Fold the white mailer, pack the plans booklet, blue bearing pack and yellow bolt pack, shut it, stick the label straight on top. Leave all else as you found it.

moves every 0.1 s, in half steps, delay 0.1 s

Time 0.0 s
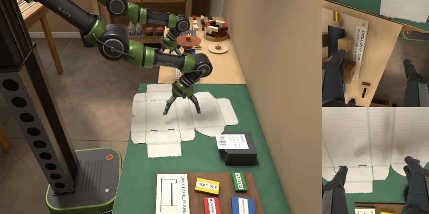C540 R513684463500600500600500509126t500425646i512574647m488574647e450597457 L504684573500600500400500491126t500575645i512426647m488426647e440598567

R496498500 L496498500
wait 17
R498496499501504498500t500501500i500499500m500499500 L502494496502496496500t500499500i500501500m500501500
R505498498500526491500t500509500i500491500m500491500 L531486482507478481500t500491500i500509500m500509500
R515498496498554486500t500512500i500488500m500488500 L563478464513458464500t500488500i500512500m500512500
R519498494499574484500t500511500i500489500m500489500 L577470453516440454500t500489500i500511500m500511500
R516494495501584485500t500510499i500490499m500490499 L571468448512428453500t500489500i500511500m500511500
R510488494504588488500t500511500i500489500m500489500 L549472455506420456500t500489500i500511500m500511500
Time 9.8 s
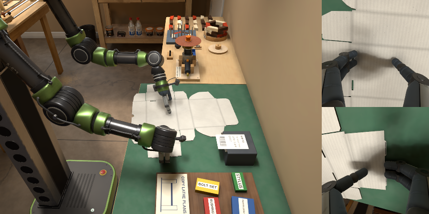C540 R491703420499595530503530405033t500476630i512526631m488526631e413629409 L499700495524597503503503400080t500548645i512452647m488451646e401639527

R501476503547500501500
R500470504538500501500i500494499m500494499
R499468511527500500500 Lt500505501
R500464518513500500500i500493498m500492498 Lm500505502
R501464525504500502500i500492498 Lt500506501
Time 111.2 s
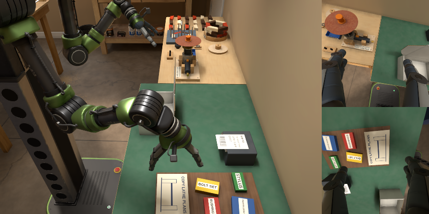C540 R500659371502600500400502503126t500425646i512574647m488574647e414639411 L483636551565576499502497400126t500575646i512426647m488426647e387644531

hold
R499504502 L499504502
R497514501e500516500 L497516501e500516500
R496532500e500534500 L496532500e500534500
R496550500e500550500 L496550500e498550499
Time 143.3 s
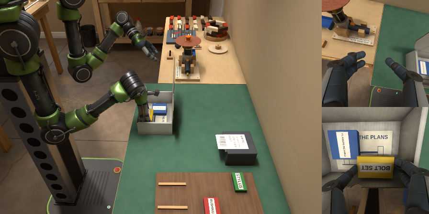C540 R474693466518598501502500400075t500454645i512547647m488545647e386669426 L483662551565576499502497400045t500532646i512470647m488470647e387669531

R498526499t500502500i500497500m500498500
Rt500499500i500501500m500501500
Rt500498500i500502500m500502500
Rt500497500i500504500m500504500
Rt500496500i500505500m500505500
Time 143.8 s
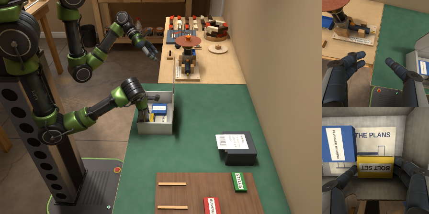C540 R474698466518598500502500400080t500451645i512549647m488547647e385669425 L483662551565576499502497400045t500532646i512470647m488470647e387669531

Rt500495500m500506500
Rt500497500i500501500m500506499
R498496499m500505499
R496484498m500505499
R496466498
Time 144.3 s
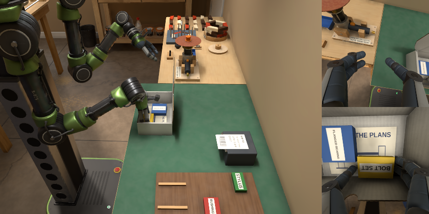C540 R474698466518598500502500400088t500447645i512552647m488551647e385669425 L483662551565576499502497400045t500532646i512470647m488470647e387669531

R495438497
R495414493499500497500t500505500i500496500m500498500
R496404473499502493500t500512500i500489500m500489500
R496406445500504487500t500512500i500489500m500488500
R500422406499506479500t500512500i500489500m500488500
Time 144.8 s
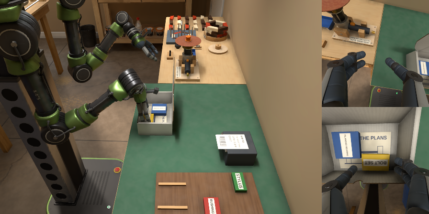C540 R474684464521598500501500400076t500454645i512546647m488547647e388669426 L483662551565576499502497400045t500532646i512470647m488470647e387669531

R505436373500506473500t500512500i500488500m500488500
R509446352498508468500t500505500i500489500m500489500
R512450343497508465500t500505500i500495500m500495500
R512452341498508463500t500501500i500499500m500499500
R513454339496508462500t500505499i500498499m500498499
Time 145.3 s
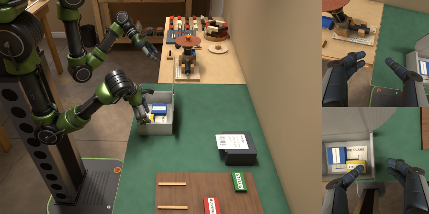C540 R476670435542591499496501400050t500466645i512533647m488533647e382669427 L483662551565576499502497400045t500532646i512470647m488470647e387669531

R513454339496508462500t500502500i500497500m500498500
R512456347497508465500t500503500m500497500
R507468387497508474500t500500501
R504482435m500499500
hold
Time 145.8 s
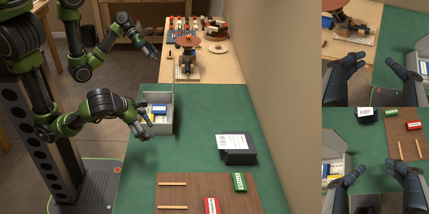C540 R479663410559581497492502400045t500469646i512531647m488530647e384669428 L483662551565576499502497400045t500532646i512470647m488470647e387669531

hold
hold
hold
R497494501 L498494499
R497480501e500482500 L498480499e500482500
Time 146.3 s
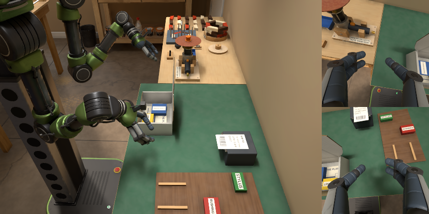C540 R479662408560580495491501400045t500468646i512530647m488530647e384669428 L483661551565576499502497400045t500532646i512470647m488470647e387669531

R497462501e500464500 L497462501e500464500
R498448499e500448500 L497450501e500448500
R497448501e497444501 L497448501e498444499
R497458501e497454501 L497458501e498454499
hold
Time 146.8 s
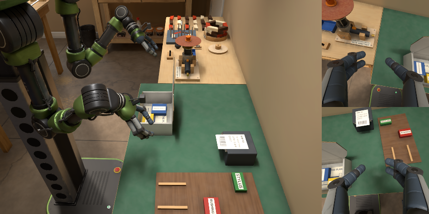C540 R479653408560580495491501400045t500468646i512530647m488530647e384661428 L483652551565576499502497400045t500532646i512470647m488470647e387660531

R498488499
hold
hold
hold
R497498501
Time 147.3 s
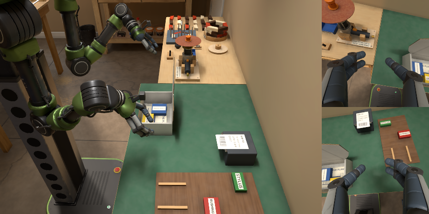C540 R479653408560580495491501400045t500468646i512530647m488530647e384659428 L483652551565576499502497400045t500532646i512470647m488470647e387659531

B494502500
B482506500
B467511500
B456514499
B450516499
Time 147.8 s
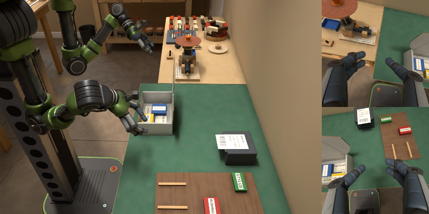C540 R468653412560580496491501400045t500468646i512530647m488530647e372659433 L472652555565576499502497400045t500532646i512470647m488470647e375659535

B451516500
B458514500
B471510499
L512502495 B487505499
hold
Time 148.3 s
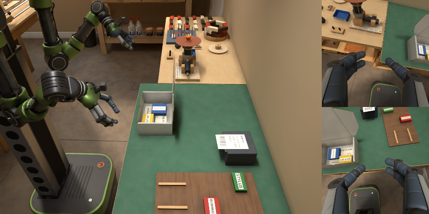C540 R447652421561579495491501400045t500468646i512530647m488530647e353659440 L451651564566575498501496400045t500532646i512470647m488470647e356659543

hold
hold
hold
hold
hold
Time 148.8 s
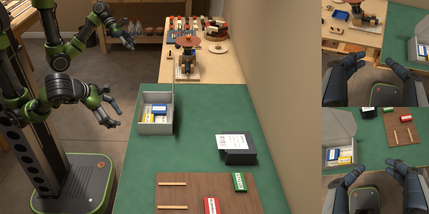C540 R449652420560580495491501400045t500468646i512530647m488530647e354659440 L453652563565576498501497400045t500532646i512470647m488470647e357659543

hold
hold
hold
hold
hold
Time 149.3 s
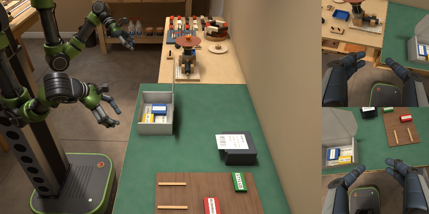C540 R449653420560580495491501400045t500468646i512530647m488530647e354659440 L454652563565576498501497400045t500532646i512470647m488470647e357659543

hold
R527514500522512513500t500502500i500499500m500499500 L513518460494502504500t500494500i500505500m500505500
R561528499543524526500t500508498i500494499m500495499 L532536418487504509500
R587534501562532538500t500504500i500496500m500497500 L546552385483508512500i500505500m500505500
R594532504569534541500t500508498i500494499m500494499 L551556371482508513500t500494500i500505500m500505500
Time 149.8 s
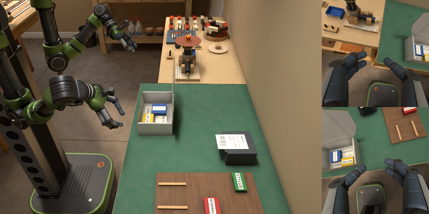C540 R456656421551586505480517404037t500473645i512527646m488528646e362659436 L457656554563578493500492400036t500526646i512474646m488474646e355659544

R592520512572534545500t500515495i500488497m500488497 L553558368479508514500i500505500m500505500
R588508517571534546500t500499500i500500501m500499500 L551558367479508514500t500496499i500502500m500502500
R582492523570532548500i500503501m500502501 L550558368478508513500t500490496i500508498m500508498
R581480525569528550500t500491503 L549558370479508512500t500499500i500501500m500501500
R582468528568526552500 L549560375480508513500t500502501
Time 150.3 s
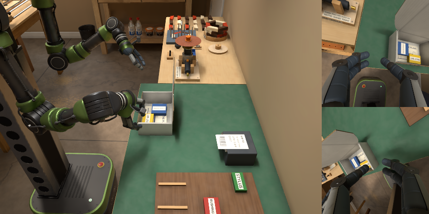C540 R475658425523587543446549431034t500474645i512525647m488525646e381655426 L469669525553582478496477403021t500518644i512480646m488480646e359659548

R582458528570524553500 L546560385481508511500i500498501m500498501
R581444527569524555500 L538562410487506509500
R579434526569522555500 L531560437490504506500
R576424527567520554500 L522556464
R574424530562518551500 L513550482
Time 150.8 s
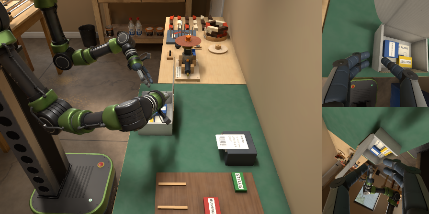C540 R491646431503563578419547465035t500473645i512526647m488525646e399647418 L477681509548583471494470405026t500522646i512479647m488479647e366659548

R564438541549514540500 L505544494498500499500
R553458551535510529500t500504500i500496500m500497500 L501536498
R538480563t500506499i500495499m500496499 L499524502
R526496569510502507500t500503500i500497500m500497500
R517504564t500507498i500494499m500495499 Lt500499500
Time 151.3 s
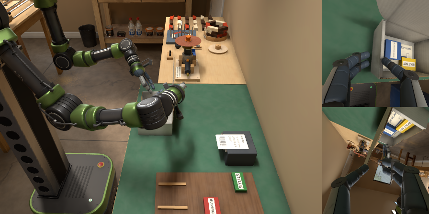C540 R500639442498546589410538478028t500477645i512522646m488522646e407642418 L477685509549582470494468405028t500524645i512479647m488479647e366659549

R511508559t500513495i500490497m500490497
R506506550t500504500i500496500m500496500 L497514501
R503506544t500501502i500497501m500498501 L497514501t500497500
R497502532499502497500t500498503i500499502m500500502
R495500520500502496500t500502502i500497501m500498501 Lt500494500
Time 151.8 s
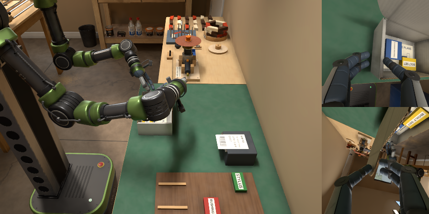C540 R502640451498546589410538478016t500483645i512516646m488517646e407643423 L477687508548582470494468405031t500526646i512479647m488479647e366659548

R493498510500500496500t500504500i500495500m500496500 Lt500493499
R493498505500500496500t500505500i500495500m500496500 Lt500492499
R492498503498500495500t500505500i500494500m500496500
R492498503498500495500t500501500i500499500m500496500 Lt500494499
R492498503499500493500t500499499i500500499m500496500
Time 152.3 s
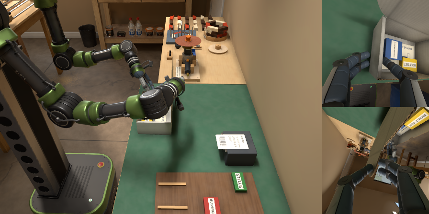C540 R501640452500546589411541479009t500487646i512513648m488512646e405645423 L477687508548582470494469405026t500522646i512479647m488479647e366659548

R492500503t500499499m500496500
R492500503500500496500m500496500 Lt500496498
R490500502500500491500m500495500
R471508504499500470500m500495500
R453520504497500447500t500506497i500495498m500496498
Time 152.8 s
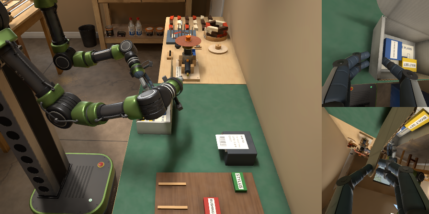C540 R499641452503546589415547479008t500485645i512514647m488506647e402646424 L477687508548582470494469405025t500521645i512479647m488479647e366659548

R448528505495500428500t500516493i500487495m500491495
R455528504495500417500t500524487i500481491m500485491 Lt500497499
R465530503493500411500t500524487i500481491m500486492
R472536502494500410500t500522488i500481491m500491495 Lt500497499
R479542501493500407500 Lt500497499
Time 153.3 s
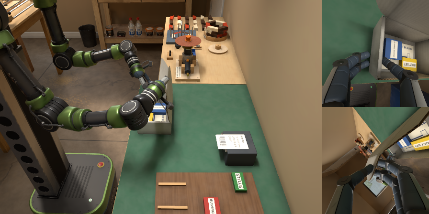C540 R491645453527541587451584476000t500488644i512510645m488499642e387654428 L477687508548582470494469405026t500522645i512479647m488479647e366659549

R485546499495500408500i500483493
R489546499495500408500i500486494m500490495
R492542498494500410500
R496538500493500416500i500490495m500487492 Lt500497500
R498534499494500423500
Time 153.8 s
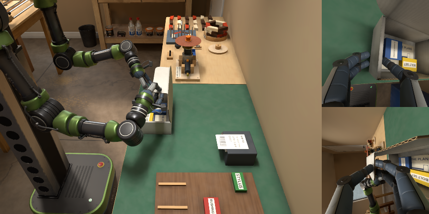C540 R489652453547521586509596472000t500489643i512505644m488502644e383655429 L477687508548582470494469405026t500522645i512479647m488479647e366659548

R501530498495500430500
R501528498495500437500i500491496m500485491
R501520498497500456500 Lt500497499
hold
hold
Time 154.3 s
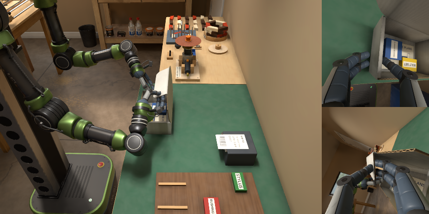C540 R489656453552502585545584470000t500489643i512505644m488502644e388653428 L477687509548582470494469405026t500522646i512479647m488479647e366659549

hold
Lt500498499
Rt500521489i500492496m500484490
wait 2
R498500499501500516500t500511495i500496498m500491495 Lt500497499
R494490499501500543500t500501500i500499500m500500501
R491480500503500566500t500498500i500502500m500501500
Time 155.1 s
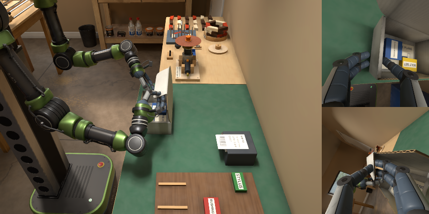C540 R489656453552504585543585470000t500488644i512505644m488502644e387654428 L477687509548582470494469405026t500522645i512479647m488479647e366659548

R489472499505500580500t500498500i500503500m500503500
R496468500505500583500t500498499i500505500m500504499
R502468501507500580500t500493500i500511501m500514501
R508468502507502575500t500490501i500512502m500515502 L500486509t500507500i500491500m500491500
R511470501507502571500t500489501i500511502m500514502 L500462522499500497500t500510500
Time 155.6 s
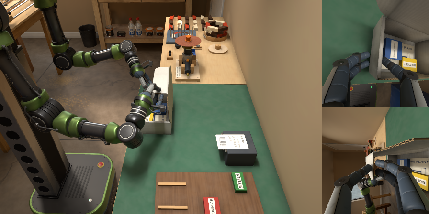C540 R489651453541529586489596473017t500479644i512514645m488513645e383655429 L477687509548583470494469405028t500523645i512478647m488478647e366659548

R512470499505502570500t500491501 L503444530500506487500
R513470497505502567500t500496501i500504501 L506438532502514470500t500508500i500493500m500493500
R509472482505502558500t500492501i500511501m500511501 L511442528503522450500i500496500m500496500
R498478459504500542500t500496500 L515448523502528434500i500497500
R488484438499500520500t500495500i500511500m500511501 L519452521502532425500t500501500
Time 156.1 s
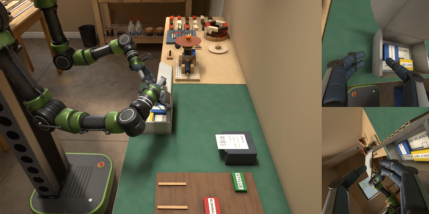C540 R491646451528541587452584476038t500469646i512525647m488524646e387653427 L479677514560573467482472406049t500534645i512468647m488468647e364659549

R481492430490500497500 L521454520501534418500
R479502438479498476500t500499500 L524456519503534419500
R479510456464496455500 L528456516503532423500
R482516473456494440500 L538458508502526438500
R484520483449494432500 L553462497501518458500
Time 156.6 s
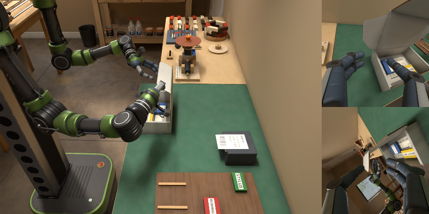C540 R488646440531548582460585465050t500466646i512533647m488533647e387653424 L485667517580536451450492414050t500534645i512467647m488468647e365659548

R485522486448494429500 L552470490
R484522487446494428500 L536482491501504489500
R482522487447494427500
R482524487447494427500
R482524487447494427500
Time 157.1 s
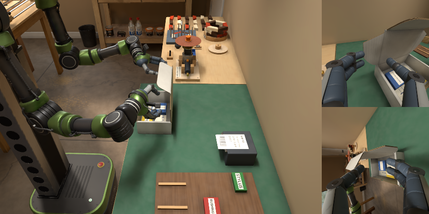C540 R486651436555554564503575434050t500466646i512533647m488533647e380656427 L492663516581524446445500417050t500534645i512467647m488468647e372659549

R484524487446494428500
R484524487446494428500
R484526487445492428500
R484528487446492428500
R486528488448494429500
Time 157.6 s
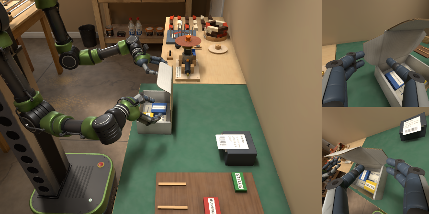C540 R483656433577541549535536414050t500466646i512533647m488533647e371658431 L492663516581524446445500417050t500534645i512467647m488468647e372659549

R500528496456494440500
R521532508468496457500
R530528515481498475500
hold
R513508506
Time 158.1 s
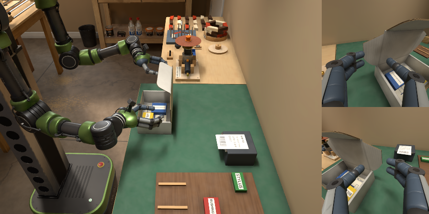C540 R486662433587525543544501410050t500466646i512533647m488533647e369658432 L492663516581524446445500417050t500534645i512467647m488468647e372659549

hold
R497500501498500499500 L497498501
R497498501
hold
hold
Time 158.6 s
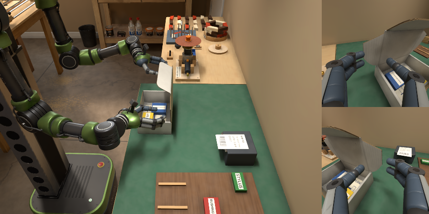C540 R487663433587524543544499410050t500466646i512533647m488533647e369658432 L492663516581524446445500417050t500534645i512467647m488468647e372659549

hold
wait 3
R522496504500502500500 L521498499
R545496509500504500500 L546498498
R561496512 L564498496500498500500
R563498518500504500500 L568498494
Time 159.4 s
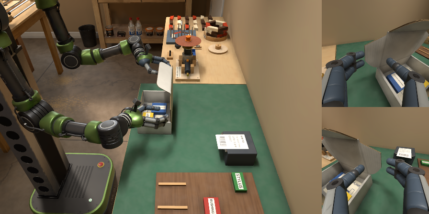C540 R492662434588525542543499410050t500466646i512533647m488533647e373658431 L498663515581524447445500417050t500534645i512467647m488468647e377658550

R547498528500504500500 L550498480
R525498539500508500500 L529496470500496500500
R504498542500526500500 L504498464500480500500
R488498537501546498500 L488498465500460500500
R479498530501566498500 L476500472500440500500
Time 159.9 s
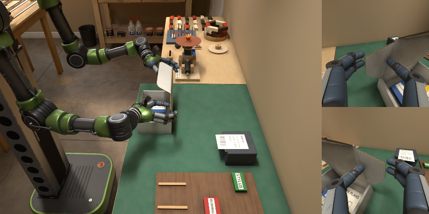C540 R499663441592525531532500405050t500466646i512533647m488533647e371658434 L505663510585525454453500412050t500534645i512467647m488468647e379658549

R471498526501574498500 L470500479500430500500
R469498527501566498500 L465498480499434497500
R467496530501552498500m500498499 L462494477499446497500
R467494535501524498500m500496499 L463494471499472497500
R470494538501500498500i500499500m500494499 L463492466499498497500m500504500
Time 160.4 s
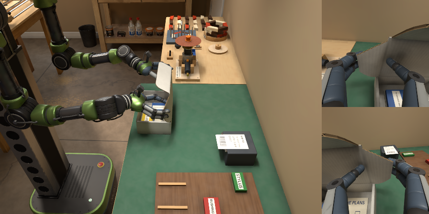C540 R493663445597525492492500400053t500466646i512534647m488538647e353659439 L499663506596525491490500400052t500534645i512467647m488463647e363659549

R473496540501474498500t500503499i500498499m500497499 L466494465498524499500i500501500m500502499
R475496541500456500500t500506499i500495499m500495499 L466496465500544500500t500496499i500504499m500504499
R476496539500442500500t500499500i500499500m500496500 L468496466500558500500t500492499i500507499m500506499
R476496535500436500500m500496500 L470496470500566500500t500491499i500508499m500507499
R481496524500448500500m500495500 L478494478498552499500t500503501i500499500m500504500
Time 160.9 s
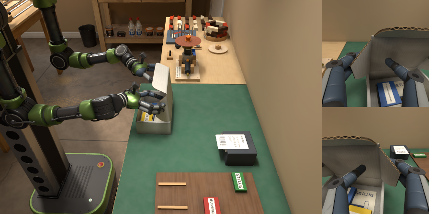C540 R489662454595525519519500402050t500467645i512533646m488537647e354659439 L493662499591525466464500407045t500528644i512469646m488464646e364659549

R486496511502470501500t500500501m500499500 L482496491497530501500t500502501i500500501m500501500
R472500488506490510500t500507499i500495499m500494499 L474502516495508511500t500504501i500501500m500507500
R454506466511506523500t500517496i500486498m500486498 L461506543492494525500i500504500m500510500
R445506444517516538500t500525491i500479495m500478495 L457506568489484539500t500501500i500504500m500512500
R449502428522522549500t500520493i500484496m500482496 L464502581488478552500m500509499
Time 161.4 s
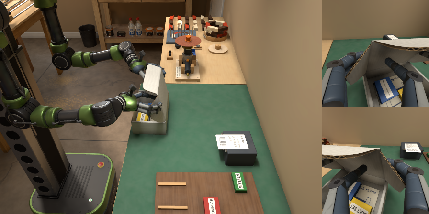C540 R482663451590532529528507404028t500481642i512524645m488528645e354659439 L487663503584532456456492410045t500531645i512469647m488470647e362659549

R464496415529528559500t500488504i500507502m500502502 L480496589483472565500
R478490409533532568500m500510504 L496490594481468573500i500499500
R491486406535534573500t500480506m500512504 L506486595479466579500i500499500m500501500
R495486411536536576500m500505501 L513486591478464581500m500497501
R508484426535536578500t500497500 L522486572479464583500m500495501
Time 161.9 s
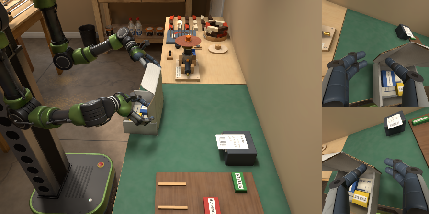C540 R478662431570568522494537407046t500468646i512530647m488531647e362659436 L486662523565568466491463408043t500532645i512469647m488473647e368659549

R523484445535536578500m500499499 L533486550479464583500
R542486465535536578500 L545486527479464583500
R555488480536536576500 L555486510479464581500
R561488495535536573500t500501499 L561488495479466579500
R564490507532534570500 L563490482481468573500
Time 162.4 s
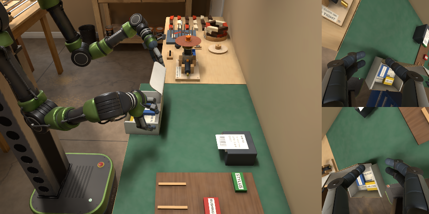C540 R485661425537589528455543422045t500468646i512530647m488530646e384654427 L494661527531589466531457415045t500532645i512469647m488470647e393655552

R567492527527528558500 L559494462483472561500
R568496547521522546500 L557496444487478549500
R569500563518518536500 L557500426489482539500
R565504571513514529500t500498501 L554502419491486531500
R548504555509510518500 L538502438495490520500
